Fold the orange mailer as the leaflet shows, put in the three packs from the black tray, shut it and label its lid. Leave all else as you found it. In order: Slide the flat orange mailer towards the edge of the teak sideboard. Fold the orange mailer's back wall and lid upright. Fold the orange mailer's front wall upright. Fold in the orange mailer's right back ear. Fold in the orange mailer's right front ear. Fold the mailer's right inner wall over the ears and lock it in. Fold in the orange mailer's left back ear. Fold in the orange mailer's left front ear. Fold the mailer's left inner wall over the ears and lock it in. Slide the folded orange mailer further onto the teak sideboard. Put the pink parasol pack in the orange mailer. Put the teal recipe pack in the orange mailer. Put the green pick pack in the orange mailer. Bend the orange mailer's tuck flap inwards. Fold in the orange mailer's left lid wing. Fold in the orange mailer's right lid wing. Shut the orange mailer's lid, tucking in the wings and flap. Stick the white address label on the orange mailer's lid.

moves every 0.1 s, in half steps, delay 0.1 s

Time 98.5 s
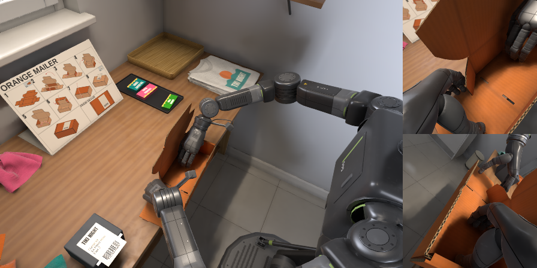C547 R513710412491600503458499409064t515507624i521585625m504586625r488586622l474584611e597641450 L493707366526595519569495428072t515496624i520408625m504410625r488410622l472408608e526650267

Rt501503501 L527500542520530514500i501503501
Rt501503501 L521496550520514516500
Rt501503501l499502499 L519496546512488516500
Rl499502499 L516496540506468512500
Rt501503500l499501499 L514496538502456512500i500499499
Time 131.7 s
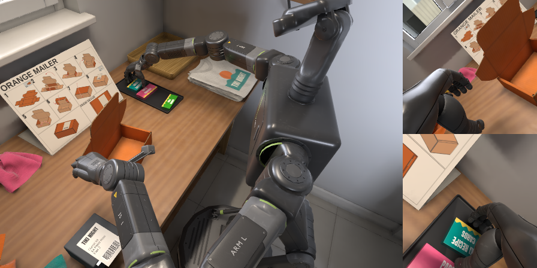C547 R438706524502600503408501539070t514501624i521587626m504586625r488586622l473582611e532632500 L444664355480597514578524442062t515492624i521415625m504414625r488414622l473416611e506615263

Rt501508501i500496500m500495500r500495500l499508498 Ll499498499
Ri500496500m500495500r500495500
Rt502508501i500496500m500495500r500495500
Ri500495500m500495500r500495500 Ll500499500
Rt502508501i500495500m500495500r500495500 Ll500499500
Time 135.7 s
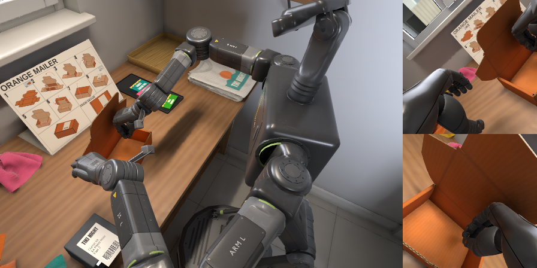C547 R449687414501600504401500512000t515541624i521551625m504550625r488551622l472553609e512621480 L443664355480597514578524442062t515492624i521415625m504414625r488414622l473415610e506615263

R492564482
R496568500 Ll500499500
R500568504 Ll500499500
R500562502e500532488
R500548500 Ll499498499
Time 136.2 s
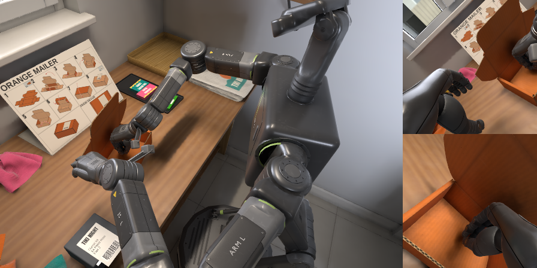C547 R447701409500600504401500512000t515541624i521551625m504550625r488551622l472553609e509631472 L443664355480597514578524442062t515492624i521415625m504414625r488414622l473416611e506615264

R500532500
R502518502
Ll500499500
Ll500499500
hold
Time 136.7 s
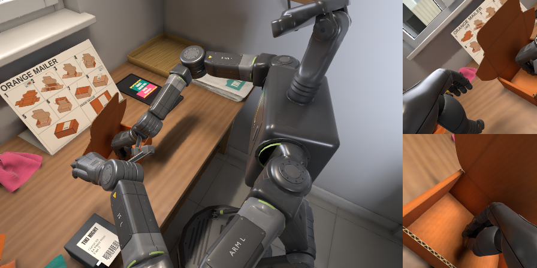C547 R447710409500600504401500512000t515541624i521551625m504550625r488551622l472553609e509635470 L443664355480597514578524442062t515492624i521415625m504414625r488414622l474417611e506615263

Ll500498499
hold
hold
R502498504 Ll499499500
Ll498494498
hold
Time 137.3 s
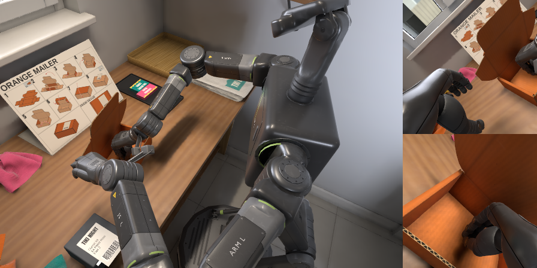C547 R447710409500600504401500512000t515541624i521551625m504550625r488551622l472553609e509635470 L443664355480597514578524442062t515492624i521415625m504414625r488414622l474418611e506615263

hold
R502490502t500499500i500501500m500504501r499504501l499504501 Ll500499500
R502478502t500483502i501518503m499514503r498518503l497516503
R504444506t500465501i502536501m500532502r499537501l499534500
R510416512t500463499i499537499m500533500r500537498l501535496e502452522 Ll499498499
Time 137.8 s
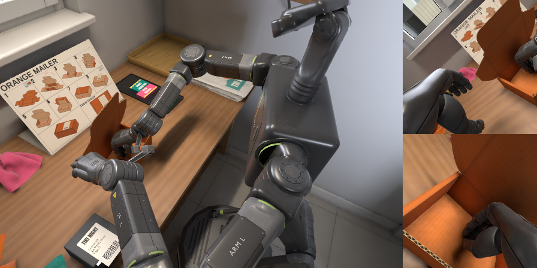C547 R447707409500600504401500512015t515531625i522562628m504560627r486563624l470564612e509634471 L443664355480597514578524442062t515492624i521415625m504414625r488414622l473415610e506615263

R514400522t500475498i498525497r501524497e508438534 Ll499498499
R518406538502500498500m500515498l502511497e514440540 Ll500499499
R527434570506504498500m500510499e529454556 Ll500499500
R533462600510506498500i500501500m500508499e543470567 Ll500499500
R537482620512506498500m500502499e555480575 L502496502500500500500
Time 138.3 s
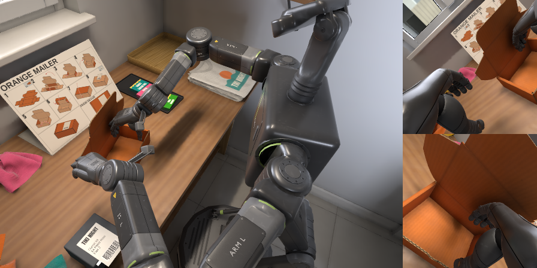C547 R451687420500600507401500514079t515500624i521594625m504594625r487595622l472595607e512622480 L443664355480597514578524442062t515492624i521415625m504414625r488414622l474416611e506615263

R537488624512506498500m500499500e559480571 Ll499498499
R537492620512506498500e561482565
R535490620514506498500e567482565 Ll499496499
R531492620514506498500e567488557 Ll500499500
R524492624514508498500e565488549 Ll500499499
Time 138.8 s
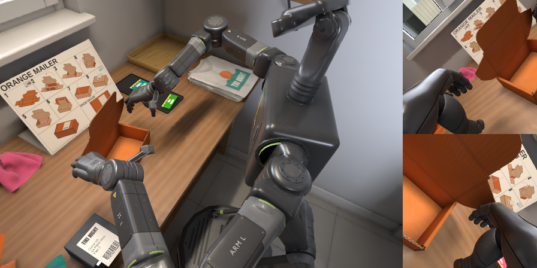C547 R460684451502598517402499519080t515499624i521594625m504594625r487595622l472595607e528617498 L443664355481597515578524442062t515492624i521415625m504414625r488414622l473415610e506615263

R506492624522512498500 Ll499498499
R487496622532516496500 Ll499499499
R469498618538518496500 Ll500499500
R457500615538520496500e472496480
R451502615540522496500
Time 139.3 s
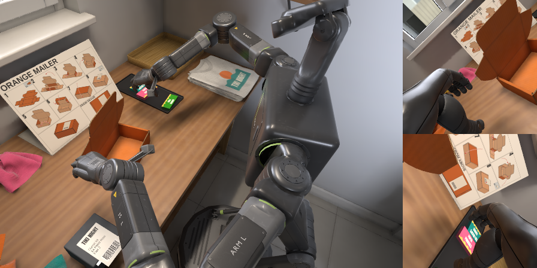C547 R458683483509592539405496530080t515499624i521594625m504594625r487595622l472595607e537615505 L443664355480597514578524442062t515492624i521415625m504414625r488414622l474417611e506615263

R451504609540520498500 Ll499498499
R463526584532514498500 Ll499498499
R477550554522508498500 Ll499499499
R490566526510504500500 Ll500499500
R498568508e484536482 Ll499494498
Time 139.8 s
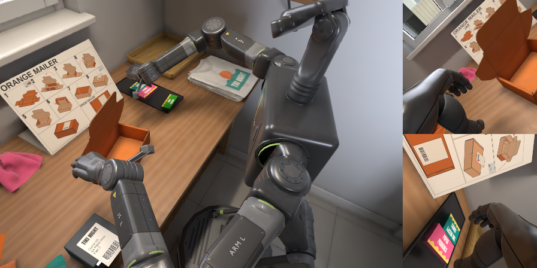C547 R449690505519578560409490541080t515499624i521594625m504594625r487595622l472595607e528619498 L443664355481597514578524442062t515492624i521415625m504414625r488414622l474418611e506615263

R502544500e490520488
R500516498
Ll500499500
hold
Ll499499499
R502508500t500507500i500494500m500494500r500495500l500488502 Ll499498499
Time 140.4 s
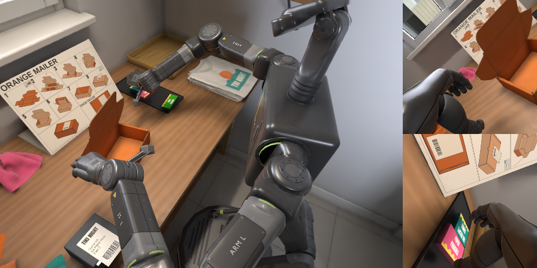C547 R449698505518578560409490541080t515499624i521594625m504594625r487595622l472595607e526624496 L443664355481597514578524442062t515492624i521415625m504414625r488414622l474415610e506615263

R502526500500502500500t500513500i500489500m500489500r500489500l500483502 Ll499499499
R502540500t500513500i500488500m500488500r500488500l500491501 Ll500499500
R502540500t500512500i500488500m500488500r500488500l500495500 Ll499495498
R502532500t500503500i500499500m500499500r500494500l501500500
R502522500t501507500i500497500m500499500r500495500l500497500
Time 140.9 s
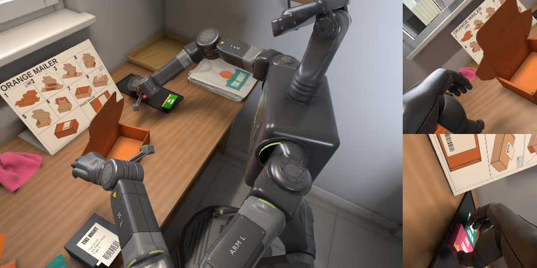C547 R449705505519578560410490542052t515514624i521581625m504581625r487581622l472581609e524628494 L443664355481597514578524442062t515492624i521415625m504414625r488414622l474416611e506615263

R502514500t500502500i500497500m500497500l500498500 Ll500499500
Rt500501500i500498500m500498500
Rt501505499i500496499m500498499r500497500l500498500
Rt501511498i500494499m500498499 Ll499498499
Ri500494499 Ll499498499
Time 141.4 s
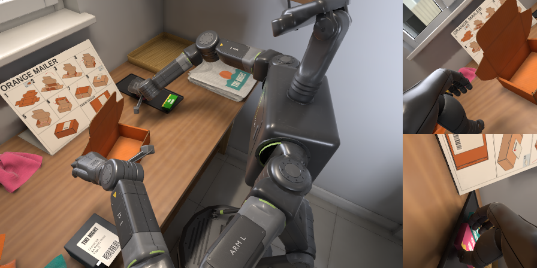C547 R449708505519578560410490542046t515517624i521579625m504578625r487575622l472577609e524630493 L443664355480597514578524442062t515492624i521415625m504414625r488414622l474415610e506615263

Rt501511499i500491500m500497500r500498500l500497500 Ll499499499
R506498500i500490499m500497500r500498500 Ll500499500
R510498496r500498500 Ll500499500
R518498492t501511499i500489499m500498500r500498500l500498500
R526498488t501509499i500491499m500499500 Ll499498499
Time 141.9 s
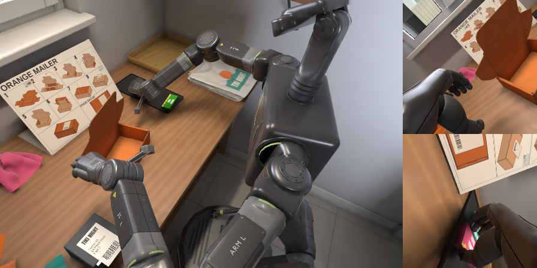C547 R450708505519578560410489542042t514519624i521579625m504574624r487572622l472574609e524630493 L443664355481597514578524442062t515492624i521415625m504414625r488414622l474416611e506615263

R530498488t502506499i500493499m500501500e508492510 Ll499498499
R532498484t502504499i499494499e506490508 Ll499499499
R530498486t501503500i499494500 Ll500499500
R524498488t501502500i500495500m500501501 Ll499494498
R516500494t501505500i500494500
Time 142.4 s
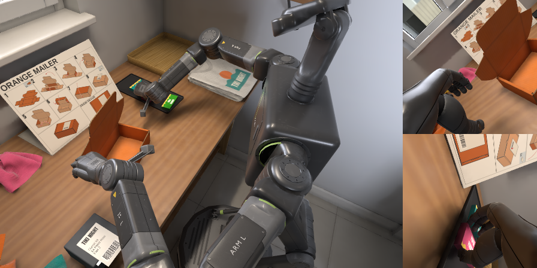C547 R456708501519578560410489542044t515518624i521579625m504574625r487571622l472573609e527628496 L443664355480597514578524442062t515492624i521415625m504414625r488414622l474418611e506615263

R508500496
Rt501504500i500496500 Ll499499500
Rt501503500
Rt501502500
Rt501501500i500497500 Ll500498499
Rt500501500i500499500 Ll500498499
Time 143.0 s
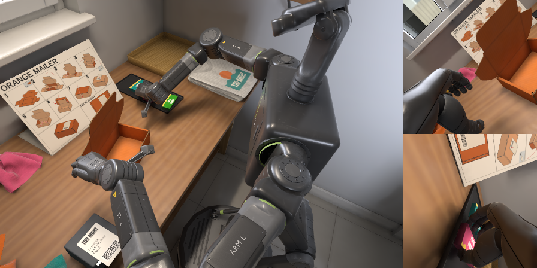C547 R458708500519578560410489542044t515518625i521579626m504575625r487571622l472573609e527628497 L443664355481597514578524442062t515492624i521415625m504414625r488414622l473415610e506615263

Rt500499500i500501500m500501500r500501500l500501500
Ri500501500m500502500r500502500l500502500 Ll500499500
R502498500t500498500i500502500m500503500r500503500l500503500 Ll500499500
Rt500497500i500502500m500503500r500503500l500503500
Rt500494500i500505500m500506500r500507500l500507500 Ll499498499
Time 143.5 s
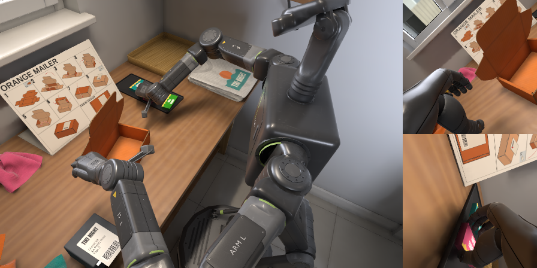C547 R458708500519578560410490542049t514516625i521581626m504577626r487573622l472575609e527628497 L443664355481597514578524442062t515492624i521415625m504414625r488414622l474415610e506615263

Rt500489500i500510500m500511500r500515500l500515500 Ll499498499
Rt501490500m500510500r500515500l500514499 Ll499499499
Ri500503500l501508499 Ll500499500
Ll500499500
Ll499495498
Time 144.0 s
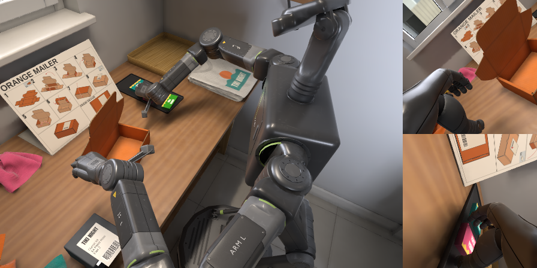C547 R458708500519578560410490542071t515504625i521591626m504589626r487590622l472591609e527628497 L443664355481597514578524442062t515492624i521415625m504414625r488414622l474417611e506615263

R502498502498500502500
R506498508486502504500 Ll499499499
R508498516474502508500
R510496522466502510500 Ll500499500
R510496524464502512500 Ll499494498
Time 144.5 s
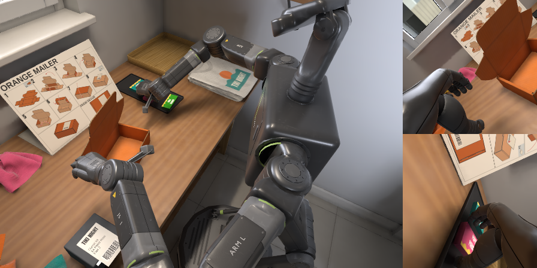C547 R458709502516585550411491544071t515503625i521590626m504589626r487591622l473592608e531628500 L443664355481597514578524442062t515492624i521415625m504414625r488414622l474418611e506615263

R510496522466500512500
R510498522466500512500
R510500520466502510500e546490527 Ll500499500
R510500522464502510500e542490523
R510498522464502510500 Ll499499499
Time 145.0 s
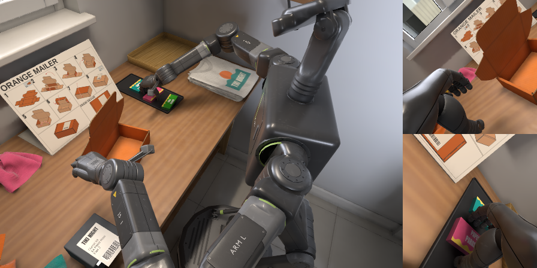C547 R460709506508597522412497547071t515503625i521590626m504589626r487591622l473592608e543626508 L443664355481597514578524442062t515492624i521415625m504414625r488414622l474415610e506615263

R510496522468502512500 Ll499498499
R506498512480500508500 Ll499499499
R504498504 Ll500499500
R500498498498500500500 Ll500499500
hold
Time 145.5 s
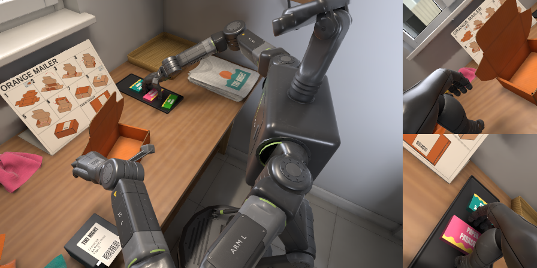C547 R461709509502600503412500547071t515503625i521590626m504589626r487591622l473592608e551625512 L444664355480597514578524442062t515492624i521415625m504414625r488414622l474417611e506615263

Ll499498499
Rt500504500i500498500m500495500r500496500l500493501 Ll499498499
Ll499499499
Rm500495500r500496500l500494500 Ll500499500
Rt500503500i500498500m500495500r500495500l500495500 Ll499494498
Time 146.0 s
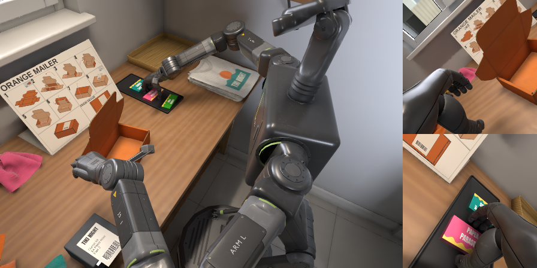C547 R461709509502600503412500548065t515507625i521588626m504585626r487587622l473585609e551625512 L443664355481597514578524442062t515492624i521415625m504414625r488414622l474418611e506615263

Rt500503500m500495500l500495500
Rt500503500m500495500r500495500l500495500
Rt500503500i500498500m500495500r500495500l500495500 Ll500499500
Rt500504500m500494500r500495500l500495500
Rm500494500r500495500l500495500
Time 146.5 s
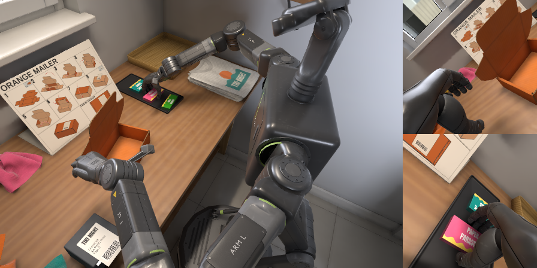C547 R461709509502600503412500548056t515511625i521586626m504577626r487580622l473577609e551625512 L443664355481597514578524442062t515492624i521415625m504414625r488414622l474415610e506615263

Rt500504500i500498500m500494500r500495500l500495500 Ll499498499
Rt499499499i500498499m500500499r500494500l500495500 Ll499498499
Ri500498499r500494500l500495500 Ll499499499
Rt499500500i500496500r500494500l500495500 Ll500499500
Ri500495500r500500499l500495500 Ll500499500
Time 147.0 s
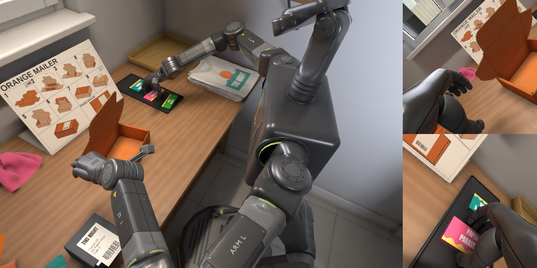C547 R461709509502600503412500548054t515510624i521583625m504575625r487572622l472569609e551625512 L443664355481597514578524442062t515492624i521415625m504414625r488414622l474417611e506615263

Ri500495500l500495500
Ri500495500l500495500 Ll499498499
Rt500501500i500495500l500495500 Ll499498499
Ri500495500l500495500 Ll499499499
Ri500495500r501500500l500495500 Ll500499500
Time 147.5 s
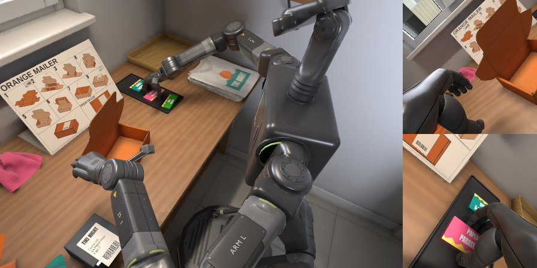C547 R461709509502600503412500548049t515510625i521574625m504575625r487573621l472561609e551625512 L443664355481597514578524442062t515492624i521415625m504414625r488414622l474417611e506615263

Rt500503500i500499500l500499500 Ll499494498
Rt500509499i500498499m500499500l500513500 Ll499494498
Rt501514499i500496499m500498500
Rt501515499i500493499m500497500r500499500 Ll500499500
Rr500498500
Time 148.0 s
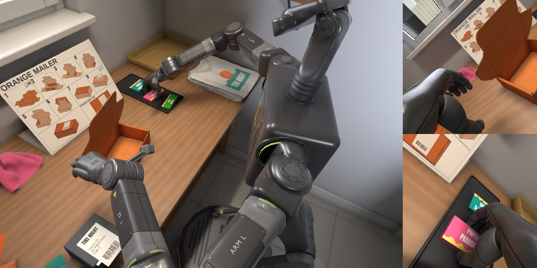C547 R461709509502600503412500548046t515514624i521574625m504575625r488574621l472570609e551625512 L443664355481597514578524442062t515492624i521415625m504414625r488414622l474415610e506615263

Rt500514498i499489498m500495499l500499500 Ll499499499
Ll499498499
Rr500497499 Ll499499499
Ri500491498 Ll500499500
Ll500499500
hold
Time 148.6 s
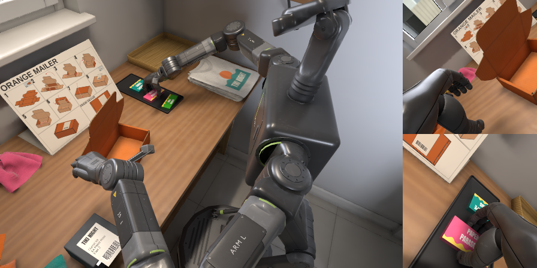C547 R461709509502600503412500548045t515513624i521573625m504573625r488573621l472570609e551625512 L443664355481597514578524442062t515492624i521415625m504414625r488414622l474417611e506615263

Ll499498499
Ll499498499
Ll499499499
Ll500499500
Ll499494498
hold
